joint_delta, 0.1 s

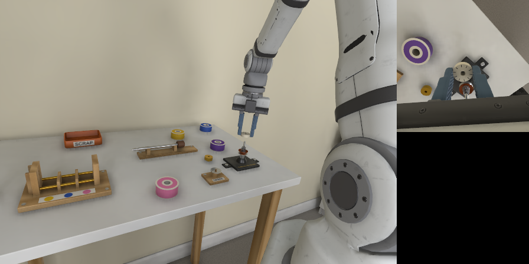R joints 55 25 110 0 45 -161, 344 -401 89, 0 0 -100, -96 -27 0, 29. Torso joints 471. Base. Camera 150 290 324, 45 -83 -34, -86 -50 9

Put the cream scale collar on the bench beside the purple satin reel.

R511564446500490499494 B500500500
